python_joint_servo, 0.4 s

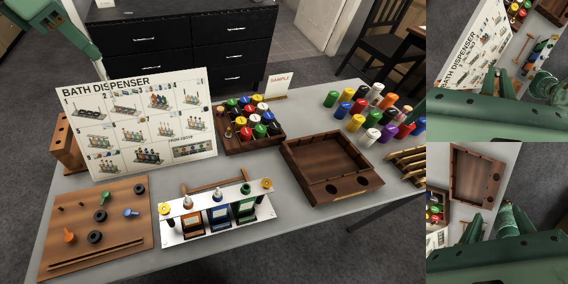R joints 132 78 -114 109 -121 118 -145, 416 -423 310, 1 0 -100, -71 -71 -1, 59. L joints 120 54 -89 99 139 -99 22, 518 226 411, 23 -32 -92, -83 -55 -1, 11. Torso joints 312. Base. Head 0 51. Camera 152 0 592, 63 0 -78, 0 -100 0
right.servo_j([2.299, 1.368, -1.984, 1.905, -2.109, 2.067, -2.530])
right.gripper.move(0.059)
left.servo_j([2.087, 0.941, -1.556, 1.728, 2.430, -1.735, 0.379])
left.gripper.move(0.011)
torso.move(0.312)
base.move(0.000, 0.000, 0.000)
head.move(-0.002, 0.889)

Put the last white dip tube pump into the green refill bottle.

right.servo_j([2.294, 1.367, -1.985, 1.903, -2.107, 2.059, -2.527])
left.servo_j([2.006, 0.787, -1.529, 1.896, 2.376, -1.585, 0.322])
left.gripper.move(0.000)
torso.move(0.313)
